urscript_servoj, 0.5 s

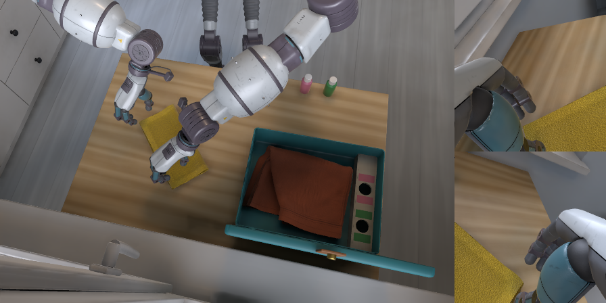R joints 125 56 -118 122 48 -86 123, 655 -297 832, -1 2 -100, 65 -76 -3, 45, tips 21 25 153, 30 91 155, 6 91 155. L joints 120 10 -111 69 98 -35 -1, 849 -174 833, -1 2 -100, -53 85 3, 45, tips 21 -25 153, 30 -91 154, 6 -91 155. Torso joints 409. Camera 1217 38 1873, -37 -4 -93, 0 100 -4
servoj([2.1832, 0.9783, -2.0560, 2.1238, 0.8462, -1.5092, 2.1533]) # right
rq_move(158) # right
set_thumb([0.021, 0.025, 0.153]) # right
set_index([0.030, 0.091, 0.155]) # right
set_middle([0.006, 0.091, 0.155]) # right
servoj([2.0862, 0.1806, -1.9303, 1.2090, 1.7088, -0.6173, -0.0128]) # left
rq_move(158) # left
set_thumb([0.021, -0.025, 0.153]) # left
set_index([0.030, -0.091, 0.154]) # left
set_middle([0.006, -0.091, 0.155]) # left
set_torso([0.409])

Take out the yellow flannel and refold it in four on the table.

servoj([2.2292, 1.1020, -2.1017, 2.1978, 0.6902, -1.2833, 1.8385]) # right
rq_move(157) # right
set_middle([0.006, 0.090, 0.155]) # right
servoj([2.1997, 0.2458, -2.0534, 1.4527, 1.4455, -0.5032, 0.5789]) # left
rq_move(157) # left
set_thumb([0.021, -0.026, 0.153]) # left
set_middle([0.006, -0.091, 0.154]) # left
